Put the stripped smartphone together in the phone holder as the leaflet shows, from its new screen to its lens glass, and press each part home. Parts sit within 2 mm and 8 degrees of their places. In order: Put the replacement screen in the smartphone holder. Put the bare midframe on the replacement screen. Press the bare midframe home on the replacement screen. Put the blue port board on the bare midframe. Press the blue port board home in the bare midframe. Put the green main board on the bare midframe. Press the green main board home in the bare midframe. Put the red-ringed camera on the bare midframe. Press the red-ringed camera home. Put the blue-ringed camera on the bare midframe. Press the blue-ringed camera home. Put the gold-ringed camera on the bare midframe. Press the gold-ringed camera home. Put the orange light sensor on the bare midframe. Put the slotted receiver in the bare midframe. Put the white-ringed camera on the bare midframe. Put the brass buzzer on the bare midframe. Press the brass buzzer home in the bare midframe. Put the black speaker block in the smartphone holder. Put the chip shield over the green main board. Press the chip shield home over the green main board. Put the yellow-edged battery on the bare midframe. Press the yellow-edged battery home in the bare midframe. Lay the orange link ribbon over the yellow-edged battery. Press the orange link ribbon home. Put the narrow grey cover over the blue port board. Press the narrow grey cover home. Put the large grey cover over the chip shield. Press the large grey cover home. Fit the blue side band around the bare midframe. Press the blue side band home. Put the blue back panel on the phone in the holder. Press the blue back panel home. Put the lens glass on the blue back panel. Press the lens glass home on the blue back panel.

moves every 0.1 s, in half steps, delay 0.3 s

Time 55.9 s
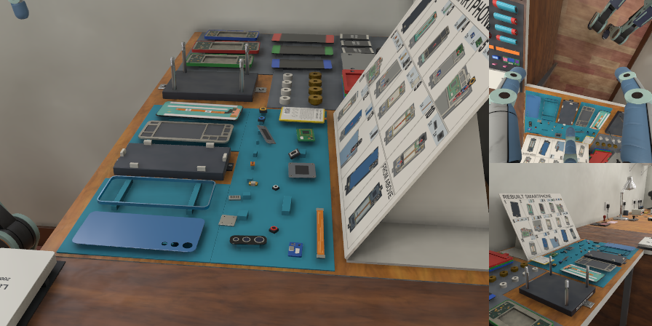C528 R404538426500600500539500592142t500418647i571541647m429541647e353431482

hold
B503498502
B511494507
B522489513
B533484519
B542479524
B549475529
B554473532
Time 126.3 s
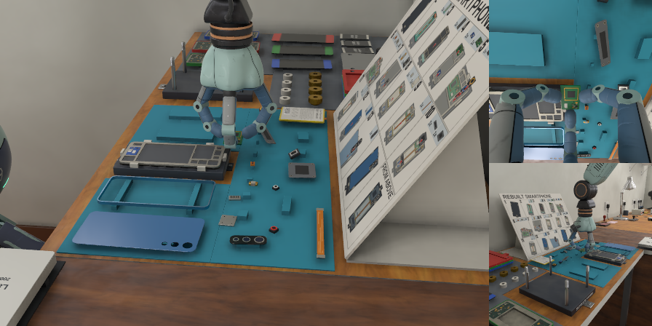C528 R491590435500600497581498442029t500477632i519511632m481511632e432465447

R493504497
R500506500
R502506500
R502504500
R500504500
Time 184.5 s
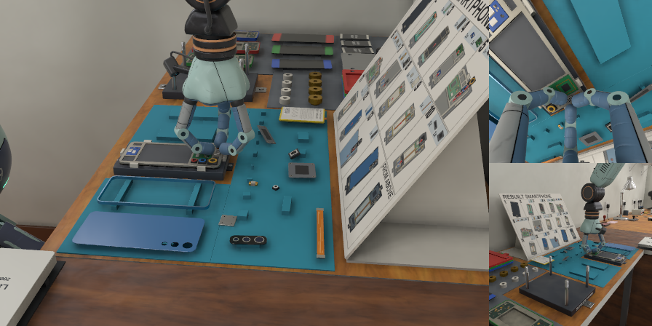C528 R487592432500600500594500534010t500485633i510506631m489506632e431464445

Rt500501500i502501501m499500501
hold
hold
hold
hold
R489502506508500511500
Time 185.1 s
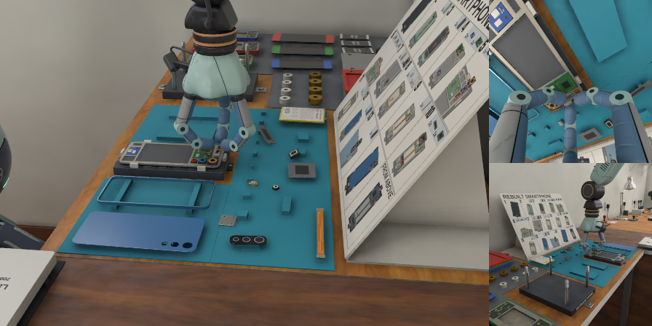C528 R488591432500600500594500534013t500485633i513507632m487507633e430463445

R478504512513500518500
R485506509510500512500
R494508503
R498508500
R500508500
R500506500
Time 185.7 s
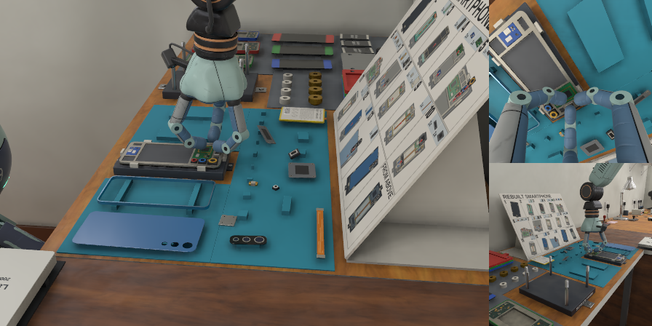C528 R484591434492599507594505534013t500485633i513507632m487507633e432465444

R500502502
R500492502m499501501
R500480500
R500472500
R500474500
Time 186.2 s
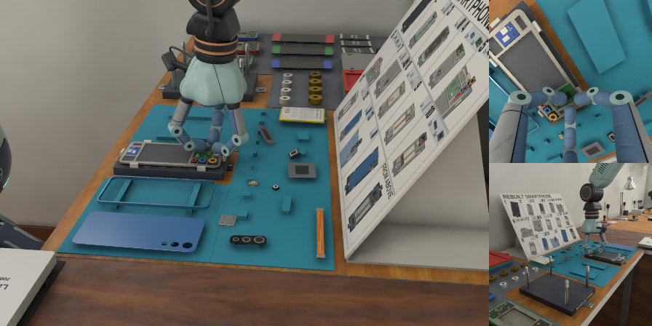C528 R484592434492599507594505534013t500485633i513507632m488507632e432465444

R500484500
hold
hold
hold
hold
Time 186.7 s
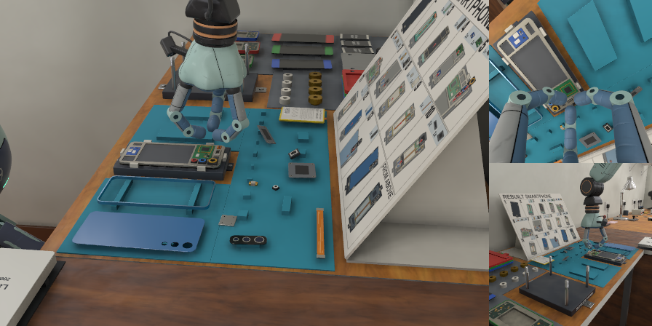C528 R484587434492599507594505534014t500485633i513507632m487508633e429463445

R512500488500502498500t500501500i500500501m501499500
R530500472498502498500
R550508452495504497500
R568516437493506493500
R575522428492506491500
R573526430494506491500
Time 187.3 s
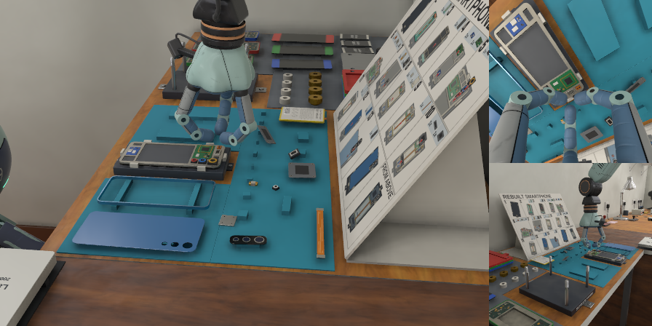C528 R489587430493600506594505533013t500486633i513508633m488507633e431464444

R557524445495506493500
R538520465495504495500
R517512483
R505504495
hold
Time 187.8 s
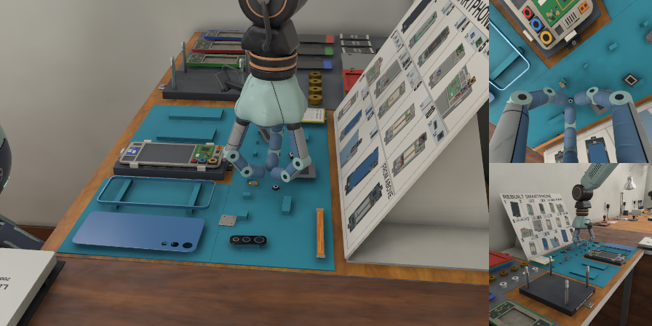C528 R506593413499600501596501527012t500486633i513508633m488507632e442476436

hold
hold
R500506500
R500512500
R500514500
R500512502
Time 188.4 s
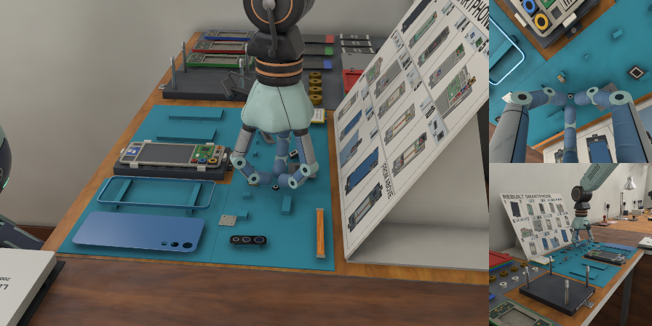C528 R508594411500600500596500527012t500486633i513508633m488507632e443478435

hold
R500502500
hold
hold
hold
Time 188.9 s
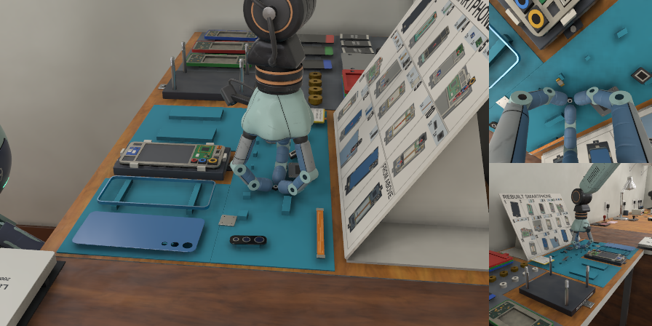C528 R508597412500600500596500527012t500486633i513508633m488507632e444479435

Rt500505500i495497500m504498500
hold
Rt500505500m504498500
Rt500505500i495497499m504498500
Rt500501499i498499498m501499499
Rt500502498i497498497m503498497
R500500500
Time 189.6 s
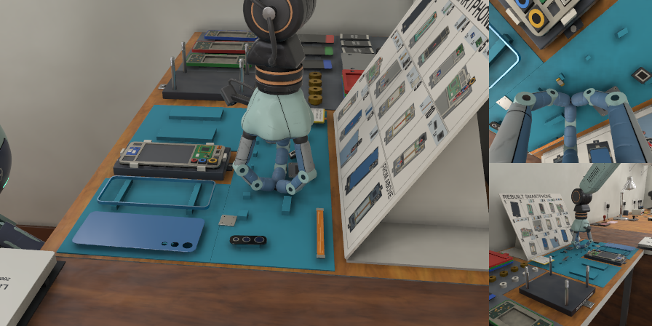C528 R508597411500600500596500527004t500491633i509505633m491505633e444479435

R500494500
R500488500
R500486500
R500488500
hold
hold
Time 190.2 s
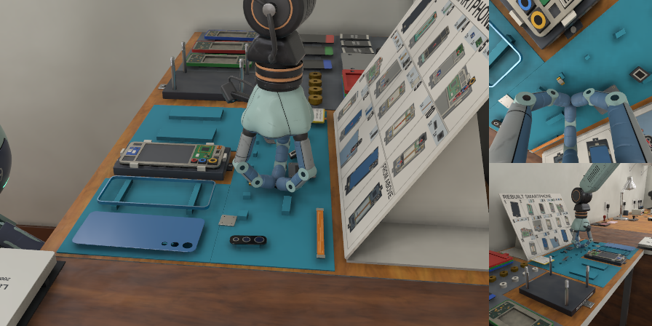C528 R508595412500600500596500527004t500491633i509505633m491505633e443478435

hold
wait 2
R459488530500464500500
R417478559500428500500
R399480573500414500500
R404492568500418500500
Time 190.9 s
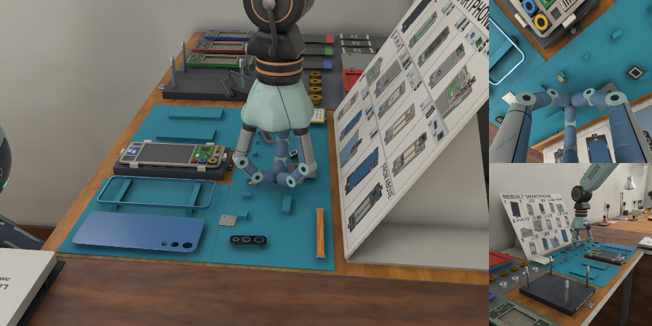C528 R508594412500600500596500527004t500491633i509505633m491505633e443478436

R442500541502450502500
R480502516502482502500i497499498
R500504500500498502500
hold
hold
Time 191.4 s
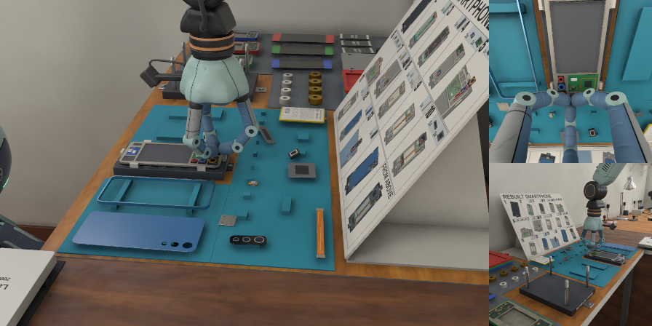C528 R486590427501600500561499580004t500491633i509505633m491505633e430463443

R500500500
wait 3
R500502500
hold
R500504500
R500504500
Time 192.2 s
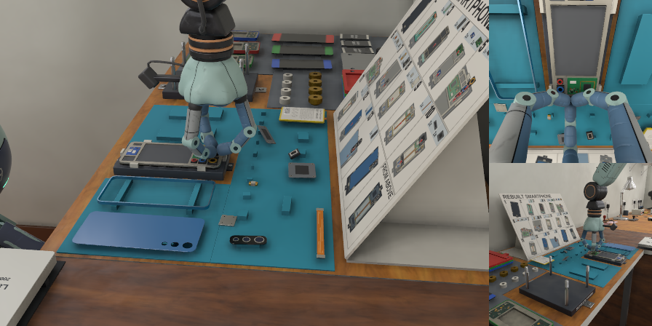C528 R486591427500600500560500580004t500491633i509505633m491505633e430463443

hold
R500502500
hold
hold
hold
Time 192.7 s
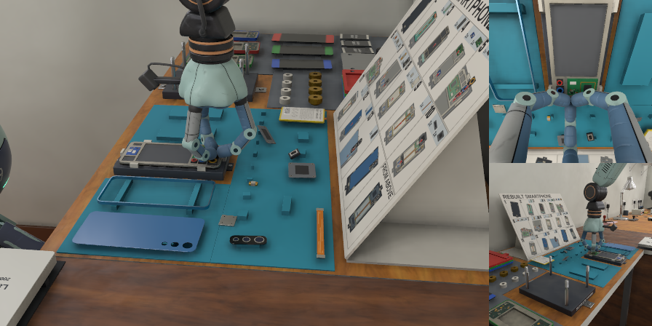C528 R486592427500600500560500580004t500491633i509505633m491505633e430464443

Rt500501499i499500499m502499498
Rt500500499i499500500m501500500
Rt500498500i502501500m498501500
Rt500496500i504502500m496502500
Rt500495501
Rm498501500
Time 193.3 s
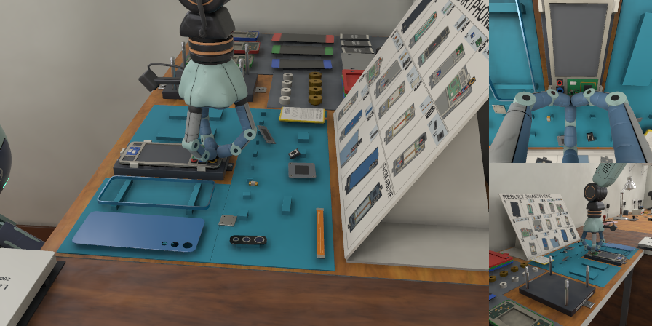C528 R486592427500600500560500580004t500491632i509505633m491505633e430464443

hold
Rt500498500
R500498500
R500494500
R500492500
R500490500t500501500
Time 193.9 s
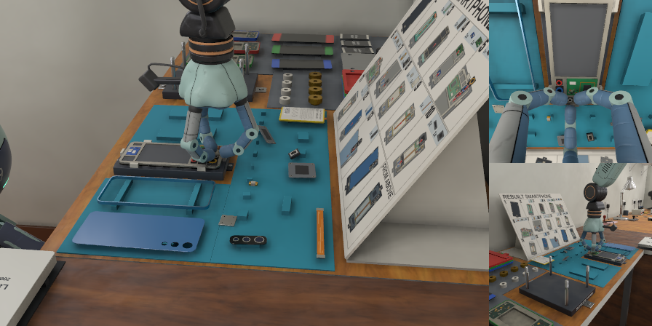C528 R486592427500600500560500580012t500486633i513507633m488507633e430464443

R500492500
hold
hold
hold
hold
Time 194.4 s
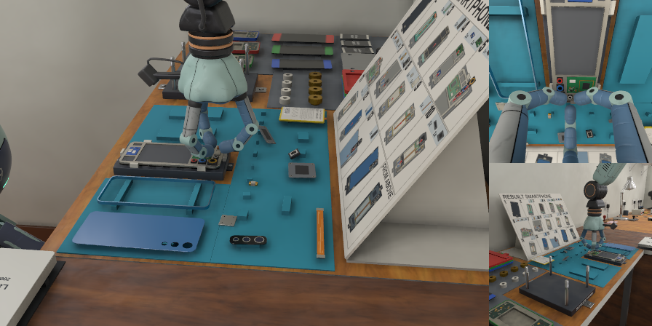C528 R486590427500600500560500580013t500486633i513507633m488507633e429463443

hold
R491502504504530511500
R483506509505554519500
R487508506503540516500
R494510503
R498510500
R500508500
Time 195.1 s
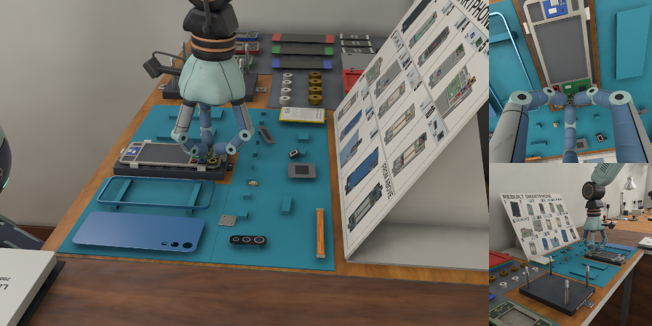C528 R484591428492600504577504564012t500486633i513507633m488507633e431464443

R500506500
R498502500
R498492500
R500480500m499501502
R500472500
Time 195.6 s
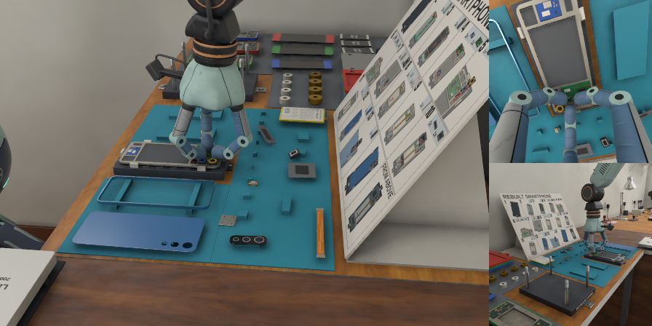C528 R484592428491599504578505562012t500486632i513507633m489506631e433466443

R500474500m500501500
R500484500m500500499
hold
hold
hold
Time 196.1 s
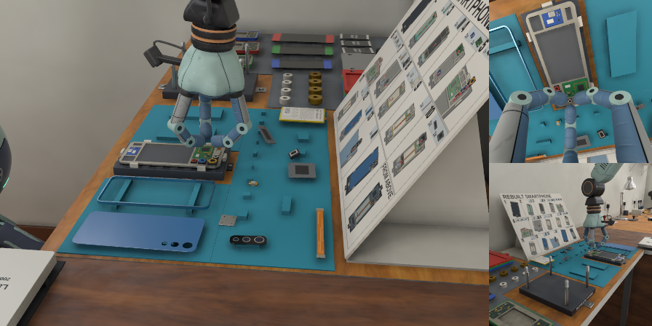C528 R483587429491599504578505562012t500486633i513507633m488507633e430463443

hold
R540510475500516490500
R578522450500534478500
R591534439501540473500i499500500
R586536444502538475500
R555524464501524484500
R520510486
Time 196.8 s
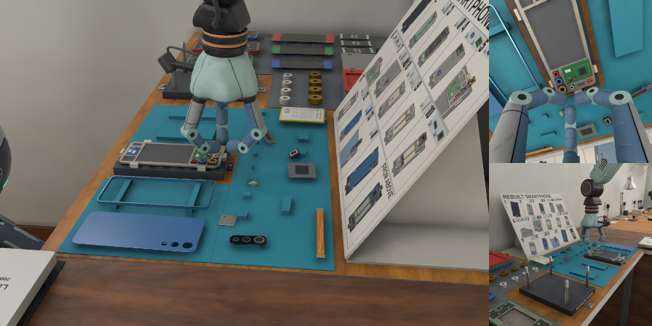C528 R492589423499600505586499552012t500486633i513507633m488507632e433466441

hold
hold
hold
R500504502
R498508502
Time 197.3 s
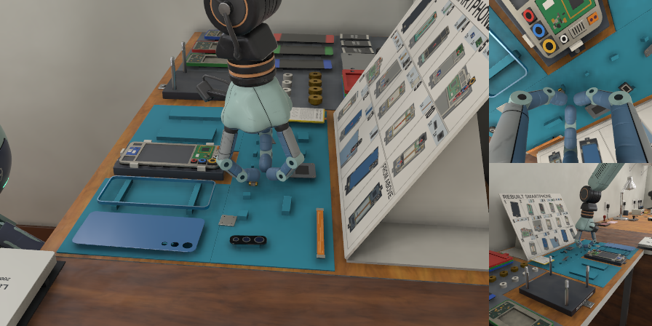C528 R504594415511599505593488536012t500486633i512507633m488507632e438472436

R498510500
R498508500
R500506500
hold
R504502499
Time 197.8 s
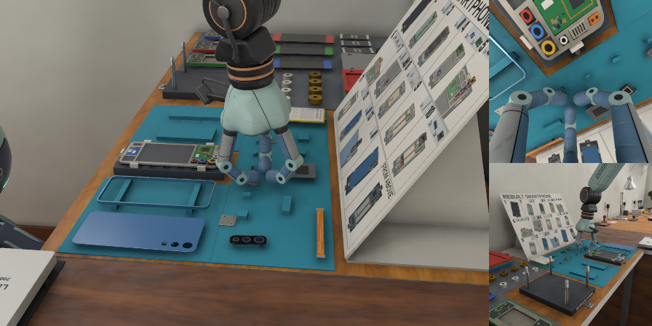C528 R504595416511599505593488536012t500486633i512507633m488507632e438472436

R508502497
R509502496
R507500495t500498502
R504500497
hold
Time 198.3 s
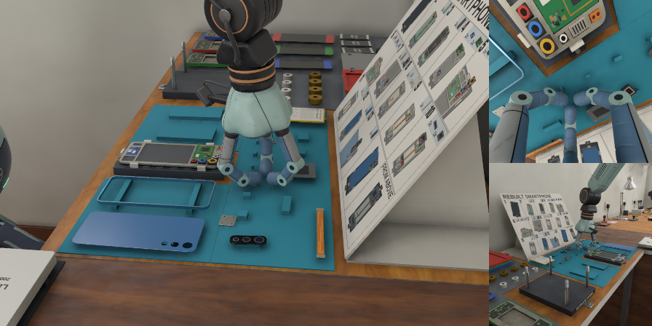C528 R504596415511599505593488536011t500487631i512507633m488507632e439473436

R500498500t500498502
R500494500
R500490500
R500490500498506500500t500500499
R493492497499530506500t500501499
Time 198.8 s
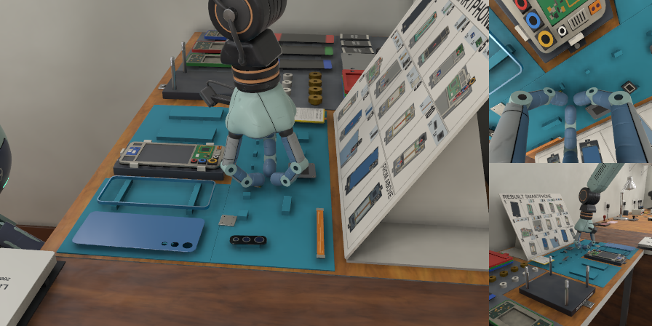C528 R505596415511599505593488536012t500486633i512507633m488507632e439474436

R487496496500556512500
R485498495499570516500
R487500494497568515500
R491502497497542509500
hold
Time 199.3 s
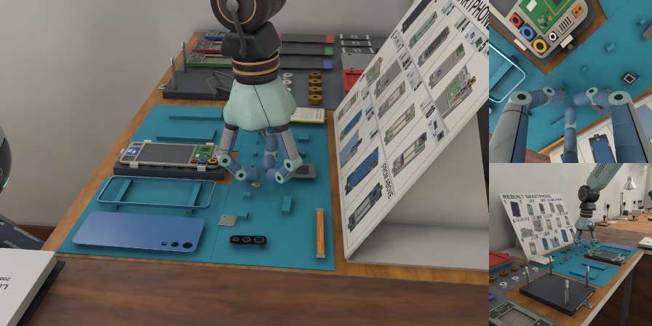C528 R504594414507600502599492514012t500486633i512507633m488507632e439473436

R500500500
hold
hold
R498506500500506500500
R496512501500510500500
R496514499500512502500
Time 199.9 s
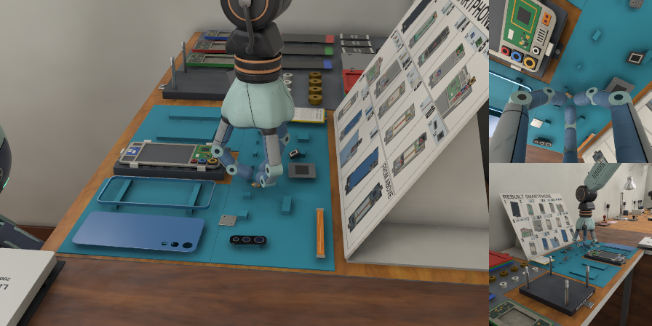C528 R502594413501600500598499482012t500486633i512507633m488507632e440474437

R498512498500510502500
R498508500500506500500
hold
hold
hold
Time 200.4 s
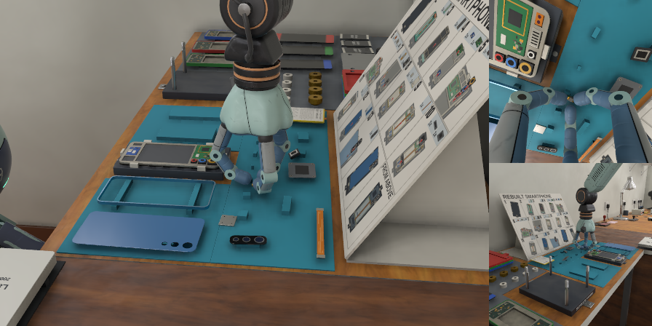C528 R501596413500600500597500475012t500486633i512507633m488507632e441475436

hold
Rt500501499i499499499m501499500
Rt500502499i497498498m502499499
hold
Rm502499499
Rt500501499
hold
R500496500
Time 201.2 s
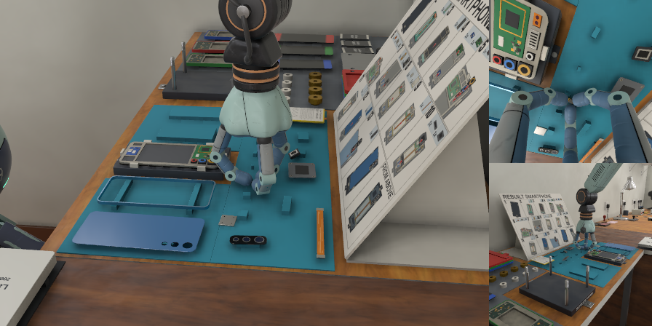C528 R501597413500600500596500474008t500488632i510506631m489506632e441475436

R500492500t500501500
R500488500
R500486500
R500488500i498499499
hold
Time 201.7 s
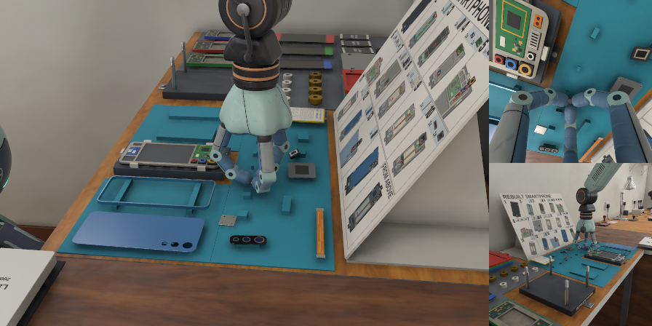C528 R501596414500600500596500474008t500488632i510506631m489506632e440474436

hold
Rm502499499
hold
hold
R487492506
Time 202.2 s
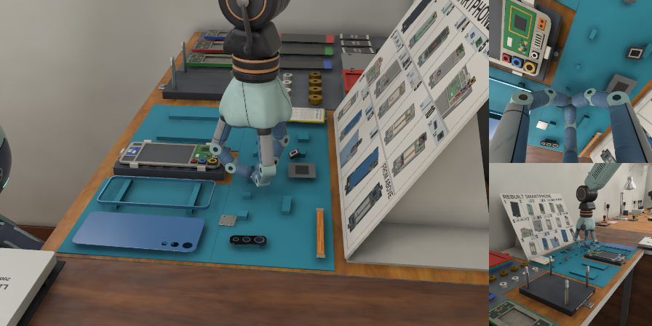C528 R501594414500600500596500474008t500488632i509506631m489506632e439473437

R471484517500498500500
R447482532500494500500
R426484542500492500500
R415486548500492500500
R412490552500492500500
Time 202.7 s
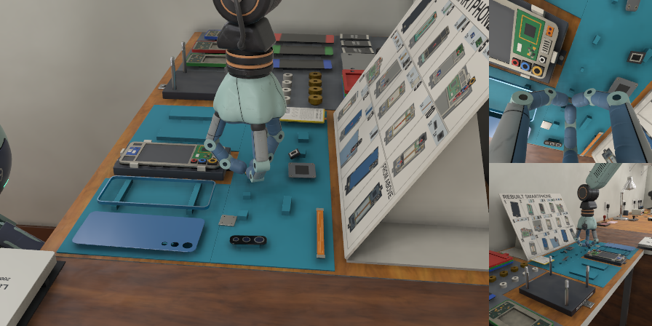C528 R498592415500600500597500474008t500488632i509506631m489506632e437471438

R410494553500492502500
R409498551500492502500
R411502550502492502500
R421504547502494502500
R441508535500496502500t500502499
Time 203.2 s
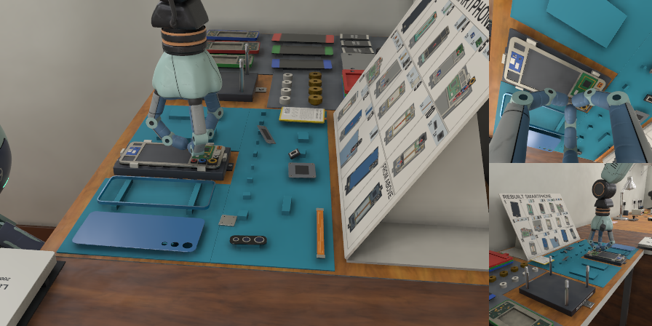C528 R475589428501600499598499482008t500488632i509506631m489506632e423458445

R461512523
R480512512502498500500
hold
R500504498
hold
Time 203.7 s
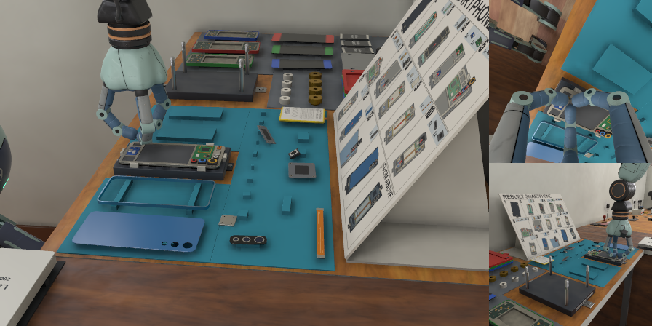C528 R457590439500600499599500487008t500488632i509506631m489506632e413452449

hold
hold
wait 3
R500502500
R500502500498500502500
R500504500
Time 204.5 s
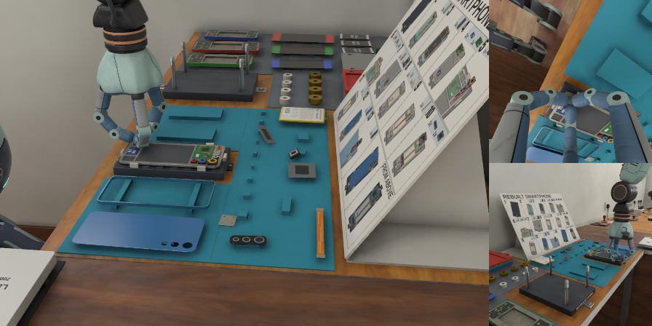C528 R456591439501600500599499487008t500488632i509506631m489506632e414453449

R500506500
R500504500
hold
hold
hold
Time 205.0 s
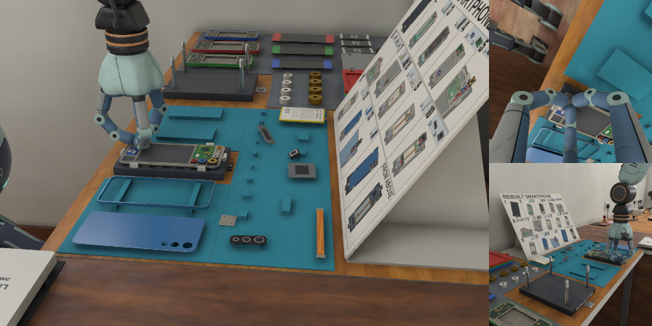C528 R456592439500600499599500487008t500488632i509506631m489506632e415453449

hold
hold
Rt500501500i499499500m501499500
Rt500499500i499500500m501500500
R500498500i501501500m499501500
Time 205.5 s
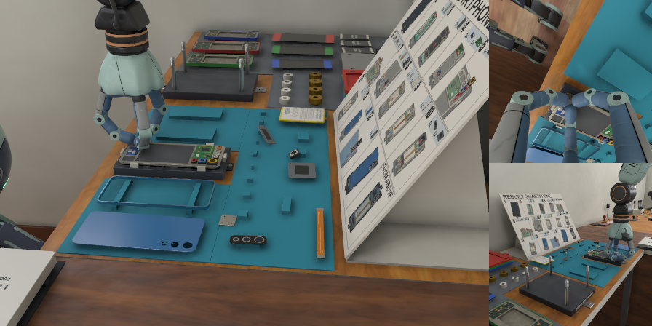C528 R456592439500600499599500487008t500488632i509506631m489506632e415453449

R500494500
R500492500t500499500m499500500
R500492500i502501500
R500492500
Rt500499501i501500501
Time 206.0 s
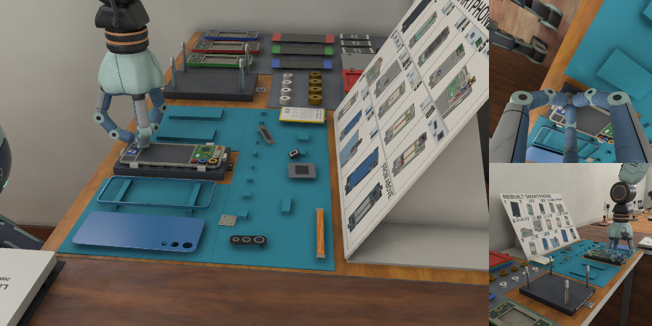C528 R456592439500600499599500487009t500487632i510506632m489507632e414453449

Ri501500501
hold
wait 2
R499496504506500501500
R496492511511500504500
R495496515513500506500
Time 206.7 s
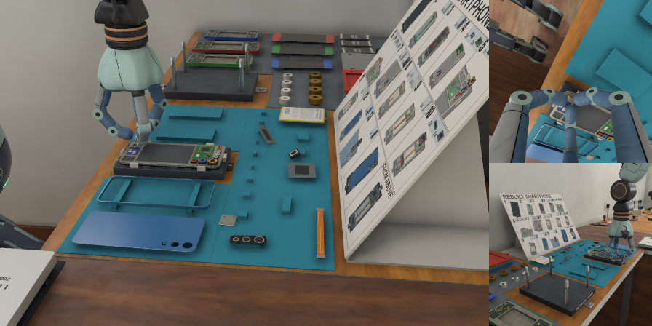C528 R456590439500600499599500487011t500486633i512507632m488507632e413452449

R495504515513500504500
R497510509
R498510502502500502500
R500508500
hold
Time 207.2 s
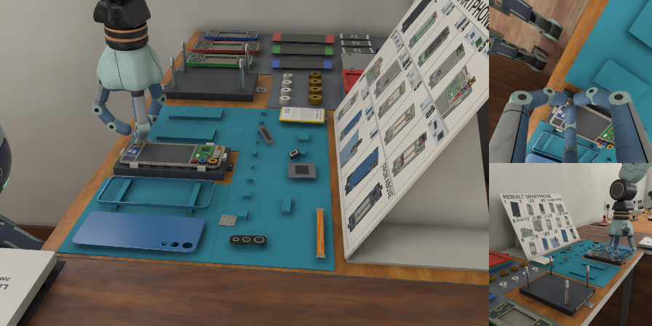C528 R455590443497600509599504487011t500486633i512507632m488507632e413452448

R500502498
R500502498m499501501
R500504498
R502502498
R502502498m498501502
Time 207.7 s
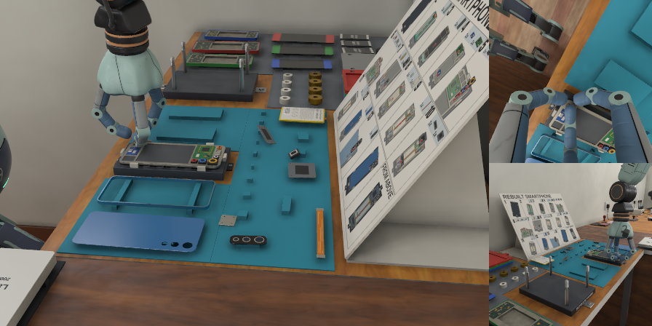C528 R454591443496599509599505488011t500486633i512507632m489506632e415453448

R500502498
R500502498
Rm497501503
R500504502m497502503
hold
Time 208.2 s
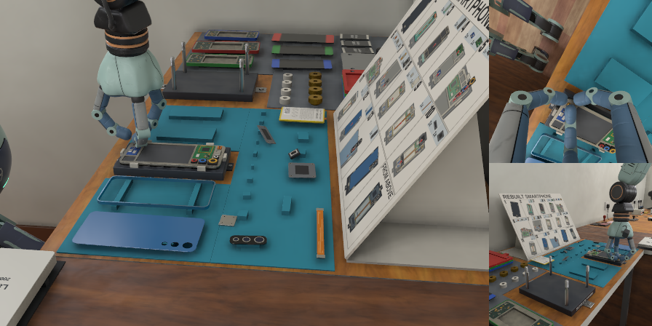C528 R455592442496600509599505487011t500486633i512507632m489506631e415453448

Rm496502504
hold
R500494502
R498482502m496503504
R498474502
R500474502m501500499
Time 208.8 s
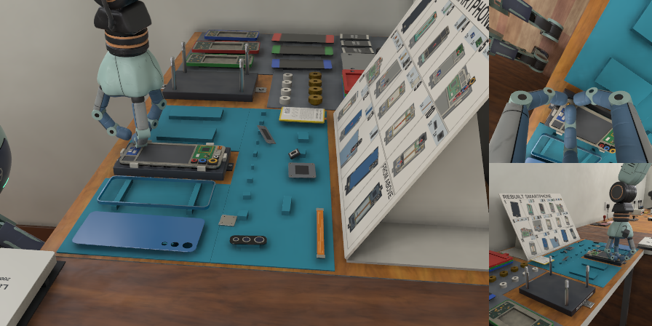C528 R455592442496600509599505487011t500486633i512507632m489506632e415453448

R502484500m502499498
Rm502498498
R500500500
hold
hold
